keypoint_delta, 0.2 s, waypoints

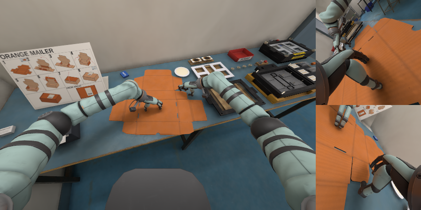R 171 537 459, -12 99 7, -86 -14 49, 31, tips 13 9 91, 13 70 91, 5 37 63. L -28 540 341, 1 100 1, -98 2 -18, 71, tips 13 4 104, 18 -81 105, 4 -79 105. Base. Head 0 46. Camera 553, 0 83 56, 100 0 0

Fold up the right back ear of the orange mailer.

R500501502504500497497499501t500500500i500500500m500500499 L500514501501499498492501496t500495501i500500501m499495502 B500500500
